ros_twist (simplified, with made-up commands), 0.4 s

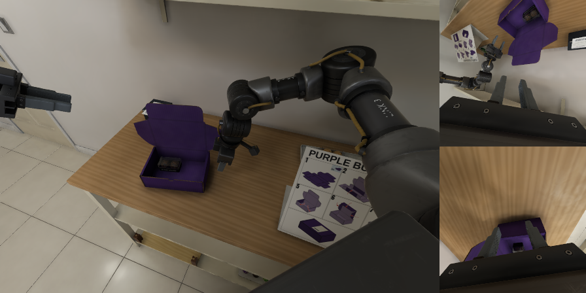R 541 -226 118, 21 10 -97, -83 54 -13, 53. L 619 137 420, 8 -84 -53, 100 9 0, 28. Base. Head -24 46. Camera 124 -33 672, 64 -28 -72, -40 -91 0

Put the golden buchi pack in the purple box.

right_twist: {linear: {x: -0.006, y: -0.229, z: -0.028}, angular: {x: 0.12, y: 0.18, z: -0.14}}
right_gripper: {position: 0.053}
left_twist: {linear: {x: 0.000, y: 0.000, z: 0.000}, angular: {x: 0.00, y: 0.00, z: 0.00}}
left_gripper: {position: 0.028}
cmd_vel: {linear: {x: 0.000, y: 0.000}, angular: {z: 0.000}}
head: {pan: 0.00, tilt: 0.00}
